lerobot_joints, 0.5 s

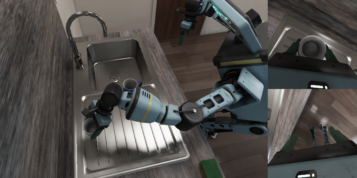R joints 143 1 -68 82 -73 114 -92, 430 47 1072, 0 0 -100, 0 -100 0, 110. L joints 151 70 -100 52 -114 80 -140, 542 779 1009, 29 49 -82, 87 -50 1, 76. Torso joints 297. Camera 198 963 1714, 34 -52 -78, -84 -54 0
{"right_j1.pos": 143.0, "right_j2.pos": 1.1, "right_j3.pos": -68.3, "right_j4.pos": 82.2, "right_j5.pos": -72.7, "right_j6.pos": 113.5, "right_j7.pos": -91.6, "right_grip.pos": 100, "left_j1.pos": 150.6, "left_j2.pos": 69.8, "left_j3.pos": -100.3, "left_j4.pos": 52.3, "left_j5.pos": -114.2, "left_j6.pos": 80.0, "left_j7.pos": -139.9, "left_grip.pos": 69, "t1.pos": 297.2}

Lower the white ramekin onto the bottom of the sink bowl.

{"right_j1.pos": 143.0, "right_j2.pos": 1.1, "right_j3.pos": -68.3, "right_j4.pos": 82.3, "right_j5.pos": -72.7, "right_j6.pos": 113.5, "right_j7.pos": -91.6, "right_grip.pos": 100, "left_j1.pos": 153.2, "left_j2.pos": 64.1, "left_j3.pos": -99.1, "left_j4.pos": 66.6, "left_j5.pos": -117.1, "left_j6.pos": 95.1, "left_j7.pos": -119.4, "left_grip.pos": 60, "t1.pos": 297.1}
